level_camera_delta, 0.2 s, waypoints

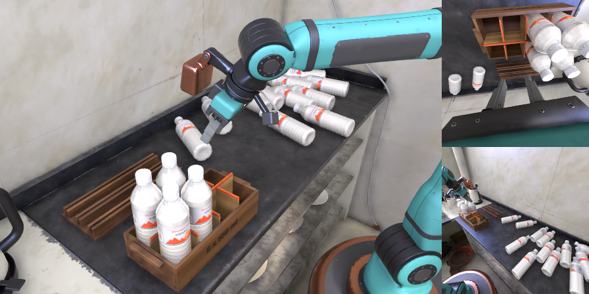R -15 408 672, -42 88 22, -47 -1 -88, 38. Camera 676, 0 55 83, 100 -1 0

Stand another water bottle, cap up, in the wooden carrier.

R532525585500508499500
